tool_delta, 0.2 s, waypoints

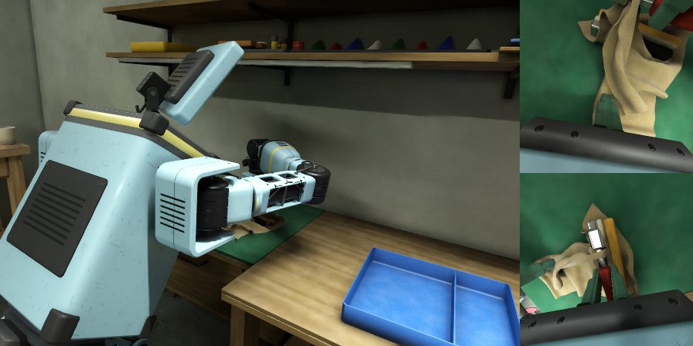R 3 439 1168, -4 100 4, 70 0 72, 17. L -106 496 1093, 30 87 38, 79 -1 -62, 0. Base. Camera 513, 1 27 96, 100 -5 0

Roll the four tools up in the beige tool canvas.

R503510494499501502491 L491499509500497501501 B500500500
